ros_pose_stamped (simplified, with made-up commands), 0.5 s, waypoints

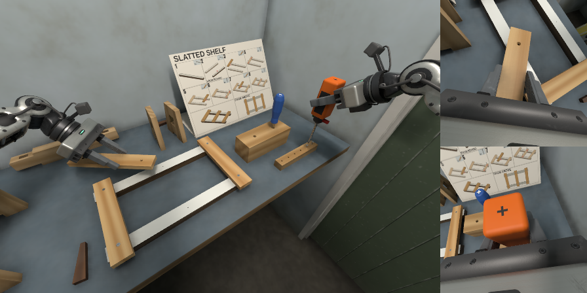R 584 -324 198, 70 40 -58, 50 -87 0, 42. L 504 263 78, -8 -70 -71, -99 11 0, 43. Base. Camera 123 -5 457, 74 -5 -68, -6 -100 0
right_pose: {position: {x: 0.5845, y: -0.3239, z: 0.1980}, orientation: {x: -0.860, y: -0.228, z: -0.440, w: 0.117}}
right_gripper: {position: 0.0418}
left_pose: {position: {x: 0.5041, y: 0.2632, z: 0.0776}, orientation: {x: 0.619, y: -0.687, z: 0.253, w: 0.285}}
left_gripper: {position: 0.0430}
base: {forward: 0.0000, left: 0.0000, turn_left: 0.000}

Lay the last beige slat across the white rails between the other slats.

right_pose: {position: {x: 0.5840, y: -0.3239, z: 0.1990}, orientation: {x: -0.860, y: -0.229, z: -0.441, w: 0.117}}
right_gripper: {position: 0.0014}
left_pose: {position: {x: 0.4487, y: 0.1683, z: 0.0864}, orientation: {x: 0.396, y: -0.836, z: 0.162, w: 0.344}}
left_gripper: {position: 0.0330}
base: {forward: -0.0002, left: 0.0000, turn_left: 0.000}
